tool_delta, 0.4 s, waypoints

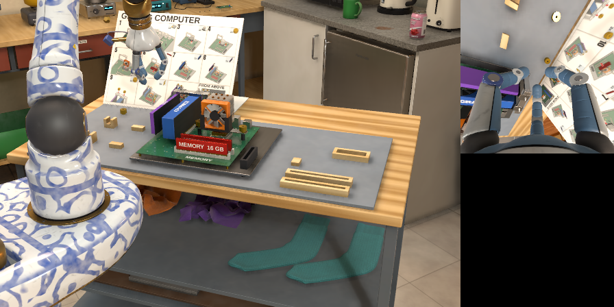R -238 492 1562, 3 98 19, 42 -19 89, 31, tips 0 -24 147, 20 12 147, -20 11 146. Base. Camera 638, -1 43 90, 100 2 0

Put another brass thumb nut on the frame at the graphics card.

R499548600521493500501t500500500i500500500m500500500 B500500500
